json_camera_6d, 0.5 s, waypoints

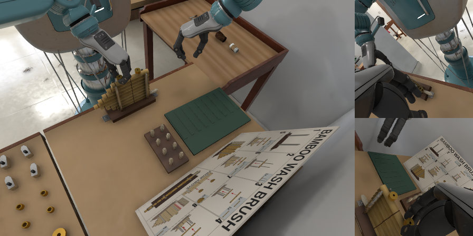R -167 -120 571, -9 54 84, 85 47 -21, 10, tips 16 32 125, 24 57 126, 6 57 125. L 38 -200 616, -9 54 84, 99 -5 14, 24, tips 15 -28 124, 24 -66 125, 6 -66 125. Base. Camera 586, 9 -54 -84
{"right": {"position": [-0.167, -0.120, 0.571], "rotation": [0.512, -0.699, 0.499, 0.855, 0.473, -0.213], "gripper": 0.010, "thumb": [0.016, 0.032, 0.125], "index": [0.024, 0.057, 0.126], "middle": [0.006, 0.057, 0.125]}, "left": {"position": [0.038, -0.200, 0.616], "rotation": [-0.119, -0.842, 0.526, 0.989, -0.055, 0.136], "gripper": 0.024, "thumb": [0.015, -0.028, 0.124], "index": [0.024, -0.066, 0.125], "middle": [0.006, -0.066, 0.125]}, "base": [0.000, 0.000, 0.000]}

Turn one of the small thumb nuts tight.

{"right": {"position": [-0.167, -0.121, 0.571], "rotation": [0.974, -0.125, 0.189, 0.207, 0.829, -0.520], "gripper": 0.000, "thumb": [0.017, 0.042, 0.121], "index": [0.022, 0.050, 0.124], "middle": [0.007, 0.053, 0.123]}, "left": {"position": [0.039, -0.200, 0.616], "rotation": [-0.119, -0.842, 0.526, 0.989, -0.055, 0.136], "gripper": 0.024, "thumb": [0.015, -0.028, 0.124], "index": [0.024, -0.066, 0.125], "middle": [0.006, -0.066, 0.125]}, "base": [0.001, 0.000, 0.000]}
